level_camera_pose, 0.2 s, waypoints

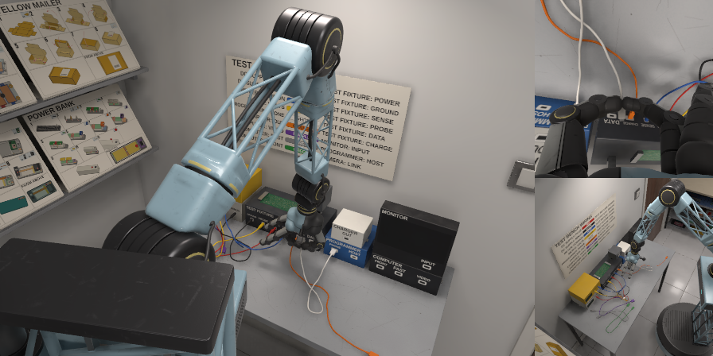R 125 894 1045, -4 98 17, -95 -9 29, 0, tips 0 -14 158, 30 120 161, 0 6 160, -30 126 155. Base. Camera 975, 1 52 86, 100 -2 0
R531723511496598517405491529000t500500500i500500500m500500500r500500500 B500500500

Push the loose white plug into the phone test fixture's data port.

R535730515500598520409492541000t500505497i500505496m500491494
